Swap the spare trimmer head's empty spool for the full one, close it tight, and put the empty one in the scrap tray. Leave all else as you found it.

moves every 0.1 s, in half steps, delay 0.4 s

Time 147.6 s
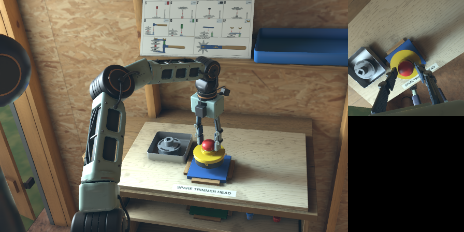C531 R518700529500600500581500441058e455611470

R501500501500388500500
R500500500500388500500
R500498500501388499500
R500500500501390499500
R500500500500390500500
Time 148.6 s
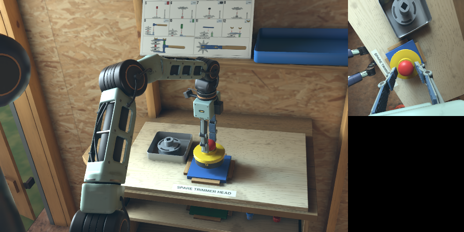C531 R518700529500600500535500594058e465604464

R500498500500388500500
R500498500500388500500
R500500500500390500500
R500502500500390500500
R500500500501390499500
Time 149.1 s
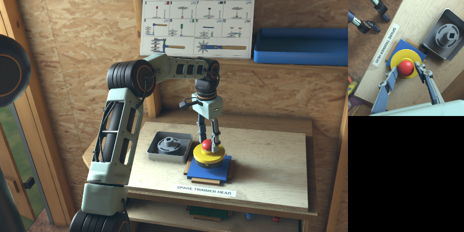C531 R518700529500600500437500578058e470602460

R500500500501390499500
R500500500500390500500
R500500500499390499500
R500500500499390499500
R500500500500390500500e517500492
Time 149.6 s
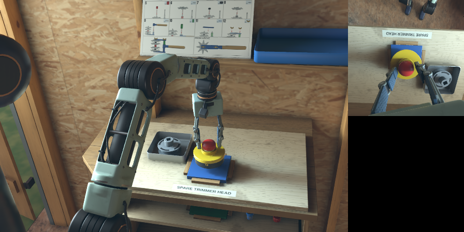C531 R518700529500600500401500484058e477601457

R500500500500390500500
R500500500500388500500
R500500500500388500500
R500500500500390500500
R500500500501392499500
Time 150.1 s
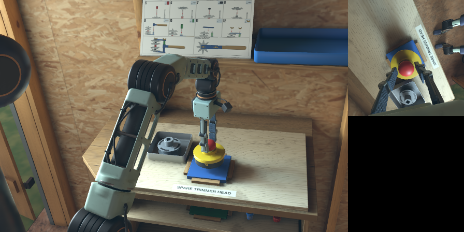C531 R518700529500600500463500407058e483601454

R500500500501404499500
R500500500500424500500
R500502500500456500500
R500500500500486500500
hold
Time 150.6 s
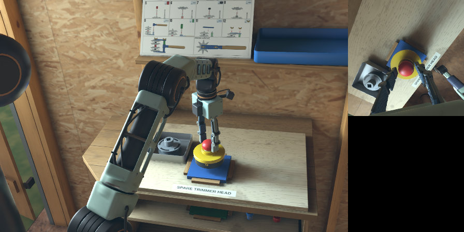C531 R518700529500600500561500421058e489602451

R500500500500502500476
hold
R500500500500500500500
hold
hold
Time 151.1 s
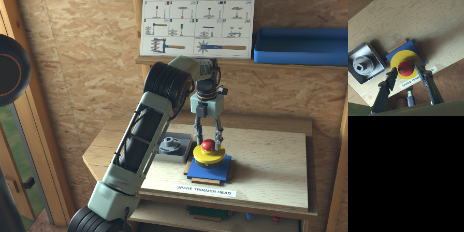C531 R518700529500600500586500448058e492602450

hold
hold
hold
R500500500500522500500
R500500500500546500500
